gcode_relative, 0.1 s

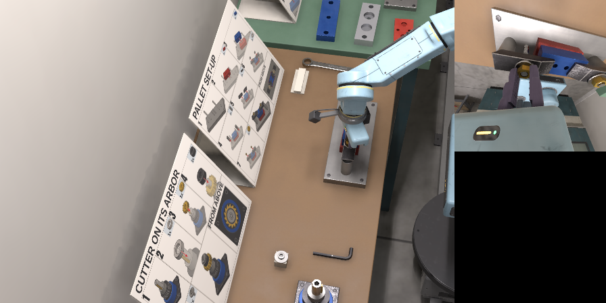R 465 208 112, 1 0 -100, 40 -92 0, 18. Base. Camera 419 1350 1617, 19 -56 -81, -97 -22 -7

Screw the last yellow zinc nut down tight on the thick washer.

G91 G1 X2.4 Y-1.0 Z0.0 A-0.3 B0.2 C5.6 S33.2
